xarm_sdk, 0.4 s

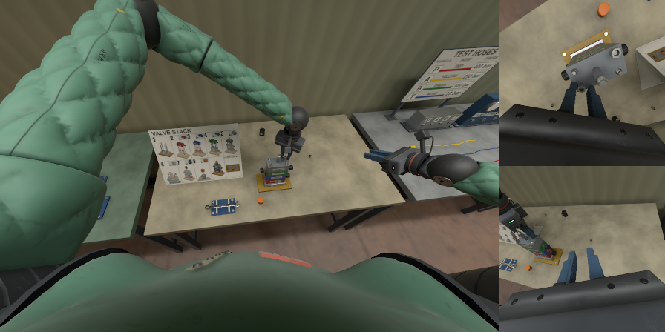R 528 -451 320, 72 39 -57, 48 -88 0, 20. L 603 -161 210, 0 0 -100, 50 87 0, 20. Base. Head 1 55. Camera 133 -7 809, 57 1 -82, 2 -100 -1
right.set_servo_cartesian([527.8, -450.8, 319.5, -179.7, -54.9, 28.5])
right.set_gripper_position(156)
left.set_servo_cartesian([603.3, -161.5, 210.0, -179.9, 0.1, 150.2])
left.set_gripper_position(156)
base.move(0.0, 0.0, 0.0)
head.move(0.9, 55.1)

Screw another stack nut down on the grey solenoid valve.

right.set_servo_cartesian([527.7, -451.1, 319.5, -179.7, -54.9, 28.5])
left.set_servo_cartesian([602.6, -161.6, 209.7, -180.2, 0.0, 201.7])
base.move(0.0, 0.1, 0.0)
